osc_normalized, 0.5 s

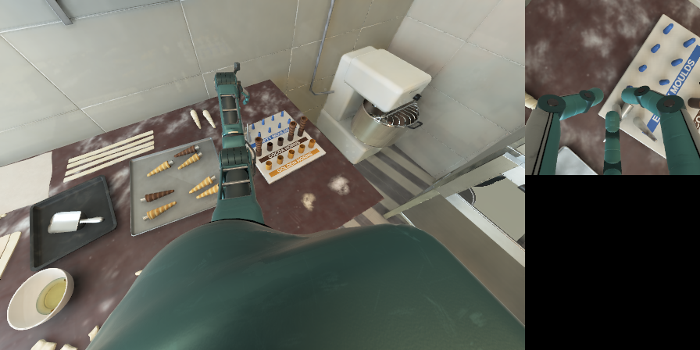R 733 -262 953, 26 -40 -88, -96 -15 -22, 27, tips 0 -22 153, 19 11 153, -19 11 153. Base. Camera 89 -32 1472, 44 -24 -86, -48 -88 0

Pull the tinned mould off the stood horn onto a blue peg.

[-0.038, 0.321, -0.202, -0.464, 0.274, 0.144, 0.64, 0.000, 0.000, 0.000, 0.000, 0.000, 0.000, 0.000, 0.000, 0.000, 0.000, 0.000, 0.000]
